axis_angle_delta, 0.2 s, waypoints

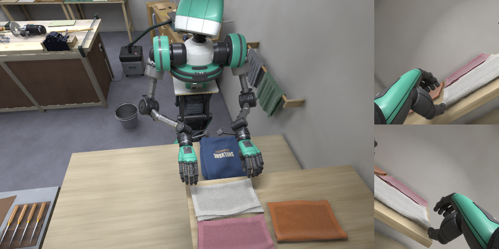R 645 -113 401, 70 -1 -71, 71 1 70, 41, tips 15 19 124, 21 75 125, 4 75 125, -13 76 122, -28 78 110. L 644 121 405, 71 0 -71, -71 0 -71, 42, tips 15 -19 124, 21 -75 125, 4 -75 125, -13 -76 122, -28 -78 110. Base. Camera 951 -192 1126, -63 10 -77, 12 99 2

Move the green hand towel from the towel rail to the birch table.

right position: 0.0 0.0 0.0; gripper: 4.2; thumb: 0.0 0.0 0.0; index: 0.0 0.0 0.0; middle: 0.0 0.0 0.0; ring: 0.0 0.0 0.0; little: 0.0 0.0 0.0
left position: 0.0 0.0 0.0; rotation: 0.48 0.67 0.57 0.1; gripper: 4.2; thumb: 0.0 0.0 0.0; index: 0.0 0.0 0.0; middle: 0.0 0.0 0.0; ring: 0.0 0.0 0.0; little: 0.0 0.0 0.0
base: 0.0 0.0 0.0
